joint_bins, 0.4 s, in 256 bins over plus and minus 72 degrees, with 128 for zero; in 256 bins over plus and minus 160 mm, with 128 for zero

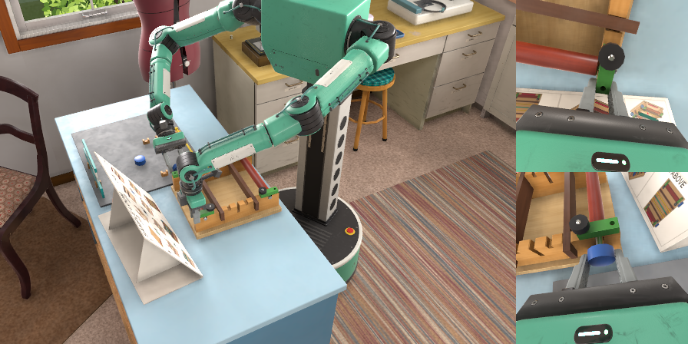R joints 30 61 -58 103 94 -28 -44, 562 -248 73, 42 67 -61, 85 -53 0, 40. L joints 79 -6 -106 37 95 -72 -168, 730 -37 83, -1 0 -100, 53 85 0, 20. Torso joints 781. Base. Camera 1602 760 1267, -64 -41 -65, -54 84 0

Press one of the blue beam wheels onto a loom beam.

128 127 128 128 127 128 129 71 128 128 128 128 128 128 128 0 128 128 128 128
